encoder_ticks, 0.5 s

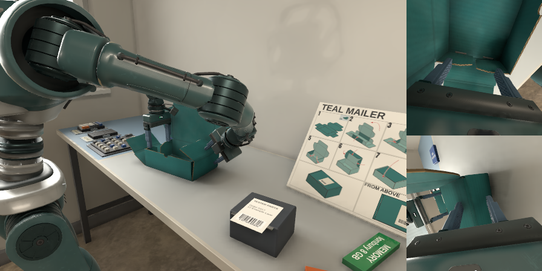R joints 66 41 -95 73 136 -43 -7, 526 -119 76, 9 77 -63, 13 -64 -76, 50. L joints 88 30 -114 94 86 -65 -15, 457 128 83, 1 -1 -100, -99 -16 0, 91. Torso joints 480. Base. Camera -92 -775 422, 63 72 -29, 75 -66 -2
2804,2516,966,2875,3601,1560,1972,50,3048,2391,751,3119,3029,1313,1872,91,480,0,0,2048

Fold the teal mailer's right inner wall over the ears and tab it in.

3075,2424,602,3056,3263,1848,2459,50,3034,2386,746,3104,3029,1321,1864,92,474,0,0,2048
